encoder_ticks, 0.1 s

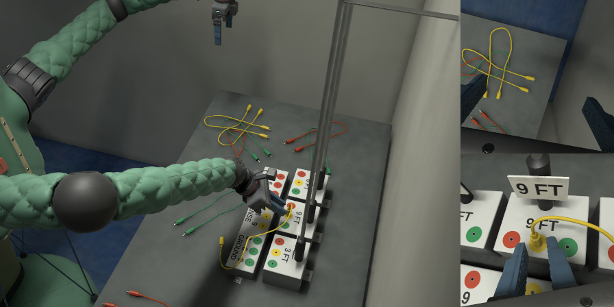R joints 114 6 -125 94 -123 44 93, 880 192 100, 68 24 -70, 33 -94 1, 22. L joints -32 87 59 105 94 -116 14, 539 720 302, 0 0 -100, 0 100 0, 110. Torso joints 510. Base. Camera 1032 -835 1249, -21 71 -68, 95 30 1
3341,2115,620,3118,647,2544,3104,22,1686,3036,2714,3245,3120,727,2205,110,510,0,0,2048

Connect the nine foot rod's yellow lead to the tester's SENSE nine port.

3373,2134,630,3161,675,2553,3115,23,1686,3036,2714,3245,3120,727,2205,110,510,0,0,2048
